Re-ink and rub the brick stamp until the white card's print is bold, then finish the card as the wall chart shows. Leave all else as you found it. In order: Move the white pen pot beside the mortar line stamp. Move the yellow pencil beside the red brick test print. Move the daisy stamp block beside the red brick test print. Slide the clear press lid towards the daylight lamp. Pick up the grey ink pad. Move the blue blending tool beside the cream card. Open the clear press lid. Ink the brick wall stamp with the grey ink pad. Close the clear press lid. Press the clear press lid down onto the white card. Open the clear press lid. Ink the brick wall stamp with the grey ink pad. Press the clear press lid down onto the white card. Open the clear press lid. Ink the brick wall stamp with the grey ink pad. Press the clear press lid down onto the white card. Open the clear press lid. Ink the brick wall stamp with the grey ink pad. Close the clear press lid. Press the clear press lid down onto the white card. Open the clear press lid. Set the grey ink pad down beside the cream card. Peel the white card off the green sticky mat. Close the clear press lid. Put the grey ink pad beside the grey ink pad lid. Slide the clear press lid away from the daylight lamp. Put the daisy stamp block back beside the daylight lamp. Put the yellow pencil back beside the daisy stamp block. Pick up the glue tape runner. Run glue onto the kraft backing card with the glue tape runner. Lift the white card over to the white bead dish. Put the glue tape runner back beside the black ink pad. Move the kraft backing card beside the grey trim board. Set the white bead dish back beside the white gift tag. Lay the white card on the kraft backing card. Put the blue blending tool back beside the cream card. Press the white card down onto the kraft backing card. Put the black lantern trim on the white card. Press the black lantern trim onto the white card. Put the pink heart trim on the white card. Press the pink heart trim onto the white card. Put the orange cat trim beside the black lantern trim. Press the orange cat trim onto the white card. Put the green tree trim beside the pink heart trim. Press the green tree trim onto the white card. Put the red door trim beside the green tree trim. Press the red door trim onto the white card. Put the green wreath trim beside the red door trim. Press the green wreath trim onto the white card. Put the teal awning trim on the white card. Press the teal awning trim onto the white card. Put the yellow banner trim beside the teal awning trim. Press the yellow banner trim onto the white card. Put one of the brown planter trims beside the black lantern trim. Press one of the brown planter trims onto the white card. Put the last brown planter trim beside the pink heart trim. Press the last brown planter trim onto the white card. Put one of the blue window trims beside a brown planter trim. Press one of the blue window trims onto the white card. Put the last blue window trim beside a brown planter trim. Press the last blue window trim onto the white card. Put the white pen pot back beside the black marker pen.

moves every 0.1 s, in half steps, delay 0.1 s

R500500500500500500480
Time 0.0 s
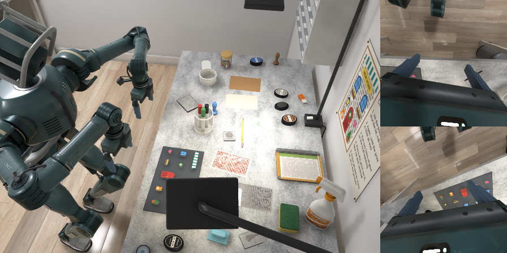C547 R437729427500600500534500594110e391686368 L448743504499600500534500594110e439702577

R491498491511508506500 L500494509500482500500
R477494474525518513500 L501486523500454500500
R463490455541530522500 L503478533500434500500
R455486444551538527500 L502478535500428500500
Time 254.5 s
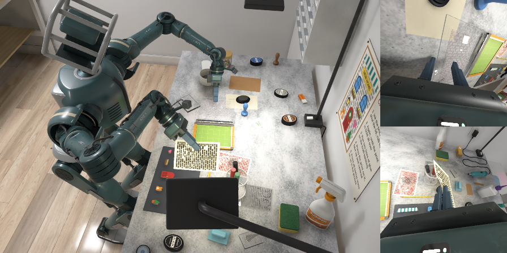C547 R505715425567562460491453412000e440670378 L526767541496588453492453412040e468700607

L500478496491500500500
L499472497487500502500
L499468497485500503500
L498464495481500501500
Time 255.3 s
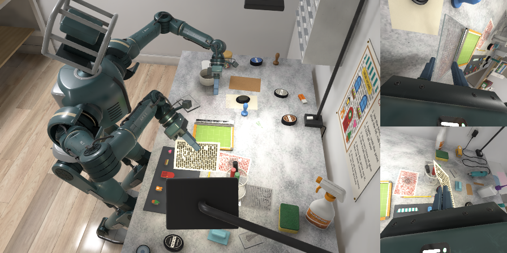C547 R505715425567562460491453412000e440670378 L526753538494576435492435425040e464701610

L497454471
L497456467497500501490
L496464469508500498500
L497472471520500497482
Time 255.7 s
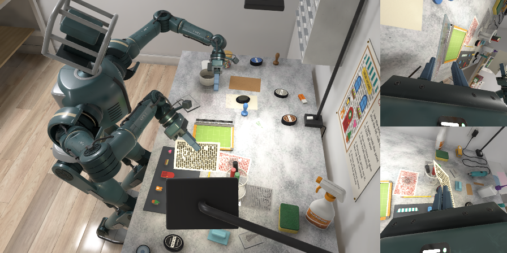C547 R505715425567562460491453412000e440670378 L525743532493571430493430429033e465698608

L495478470526500498500
L496480469530500498490
L497484471531500496500
L498484470534500495500
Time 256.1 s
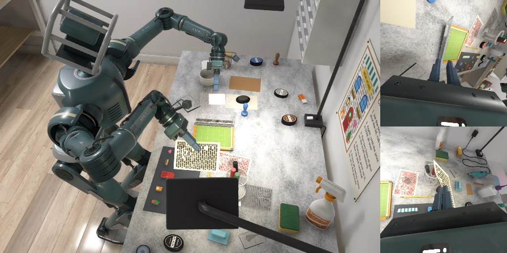C547 R505715425567562460491453412000e440670378 L525739526495584446492446417012e471691603

L497486467536500496500
L495484459536500496500
R500500500 L495484454537500495500e537444431
L495488454539500496500e535442421
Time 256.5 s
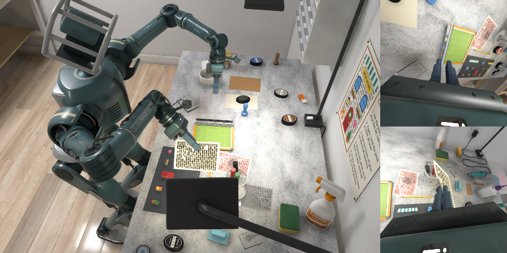C547 R505715425567562460491453412000e440670378 L524736518497595469491469405012e478681591

L495492454539500496500
L497494455536498496500
L497496471522500498500
hold
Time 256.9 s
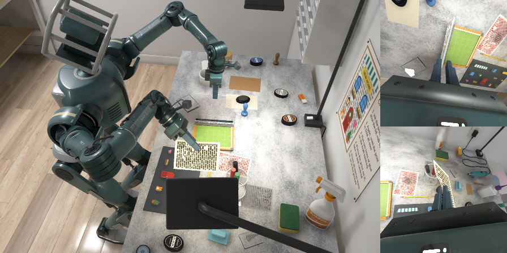C547 R505715425567562460491453412000e440670378 L523734509500600495491495401012e484672575

hold
hold
hold
R498502478 L498502487507500499500
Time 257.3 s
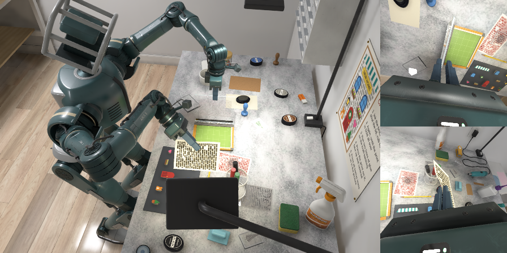C547 R505715425567562460491453412000e440670378 L523734509500600497490497401012e484672575

R494504456 L496502478517500498500
R488506433 L495502470522500498500
R486506420 L498502470524500497500
R487506414 L496504464529500497500
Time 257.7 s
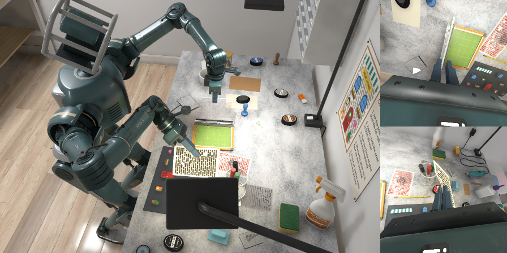C547 R504715415567562460491453412000e430675369 L523734504501600508490508401012e487670563

R488508412 L495508459534500495508
R487506418 L496510461537500495500
R487504430 L496510469539500496518
R492504446500500500500 L496510469538498497500
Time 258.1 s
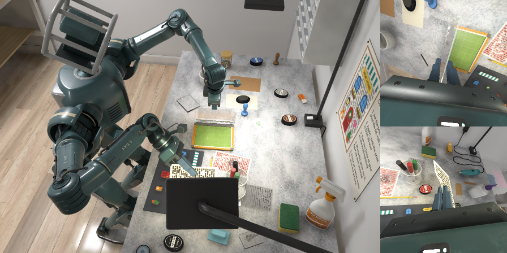C547 R501717397567562460491453412000e415685360 L522736497504594533491533406024e489669542

R496504461 L497510467536500496512
R497502480 L497512467537500495500
L495516466537500495500
L495524463524500497500
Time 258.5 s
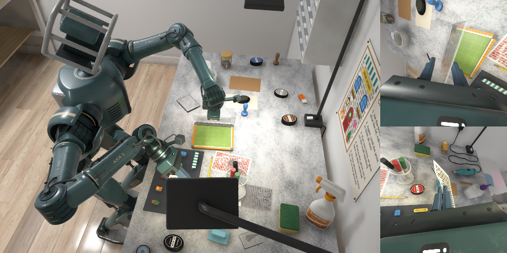C547 R500717390567562460491453412000e411688358 L521738490506582557492557419040e487674521

L495534463510500498500
L495540466500500500500
L496544469493500501500
L499546472488500501500
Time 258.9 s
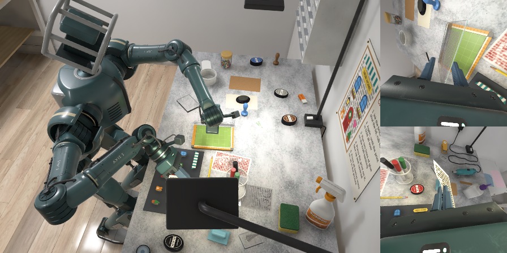C547 R500717390567562460491453412000e411688358 L520745482506578563493563423040e486682512

L499550477486500501500
L497552480486502501500
L498552483486500501500
L499550488486500501500
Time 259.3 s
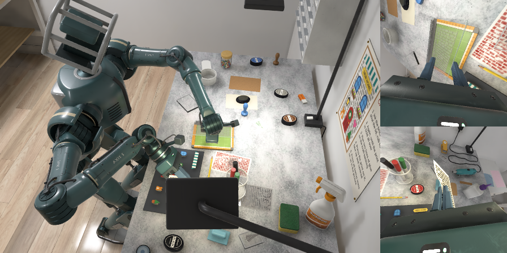C547 R500717390567562460491453412000e411688358 L520756477505583555492555417041e488687512

L500546491486500501500
L500536496488500501500
L500528496
L500518496497500501500
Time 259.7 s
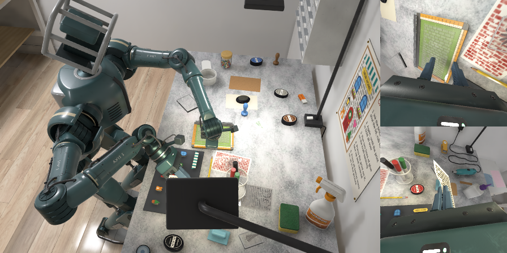C547 R500717391567562460491453412000e411688358 L520765475505588547492547412041e490690514

L500510496
L499504497
L499504497
L498504495
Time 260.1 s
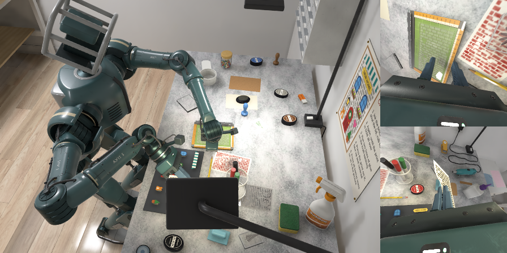C547 R500717390567562460491453412000e411688358 L520767475504588547491547412040e490692513

L498502495e503514499
Re497494501 L498500495
L501500494
L498500490
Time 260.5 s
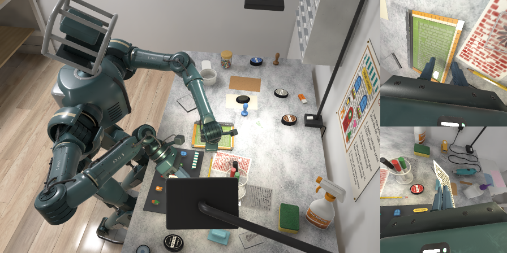C547 R500717390567562460491453412000e411687358 L520767474504588547492547412040e490694513

L498500490
hold
hold
L498500499
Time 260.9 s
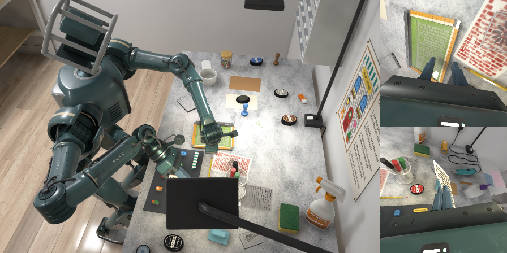C547 R500717390567562460491453412000e411687358 L519767472504588547492547412040e489694512

hold
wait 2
L501472498
L501444498498500499536
L507434517495498497500
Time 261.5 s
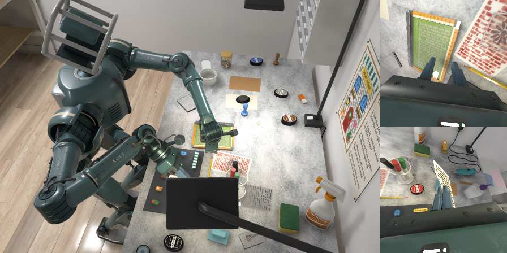C547 R500717390567562460491453412000e411687358 L519761472505589546492546412040e489691512

L515444544491496495500
L523460576488494493500
L529478595486494493500
L531486605484492492500
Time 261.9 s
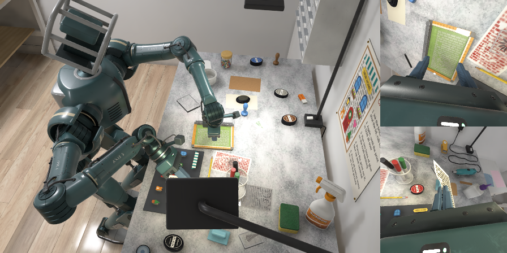C547 R500717390567562460491453412000e411687358 L524753486508592539497539408076e492681531

L531488605483492489500
L531488605483492489500
L532488603482492491500e484482616
L537490601482494491500
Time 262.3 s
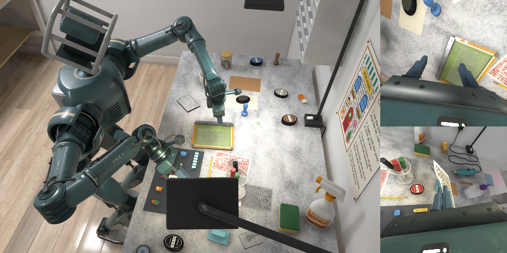C547 R500717391567562460491453412000e411688358 L530750507513595527505527404076e491676557

L544494600482494491500
L551502595484492492500
L561508589484492492500
L571514583487494491500
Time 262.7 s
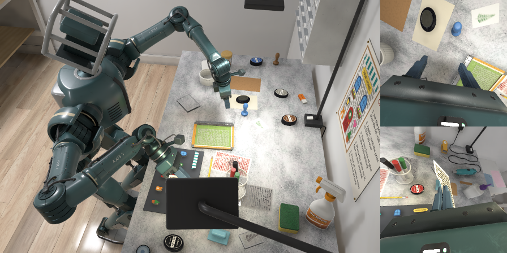C547 R500717390567562460491453412000e411688358 L540750528518597516511514402076e486678577

L577520577487494491500
L577522568486494493500
L574520562486494493500
L558516549490496493500e502518508
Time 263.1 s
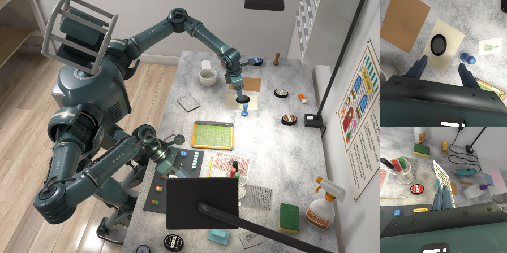C547 R500717390567562460491453412000e411688358 L556755543523597507516503401076e485686583

L540512535494496494500
L521506516
hold
hold
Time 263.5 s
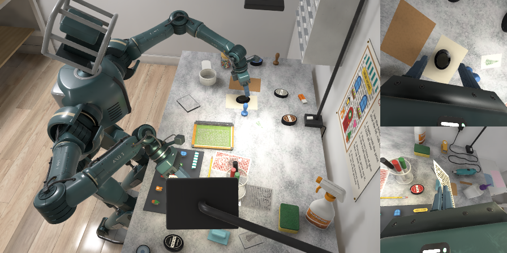C547 R500717391567562460491453412000e411687358 L561756548525597504518500402076e485687584

hold
hold
L500522500500500500496
L498546499
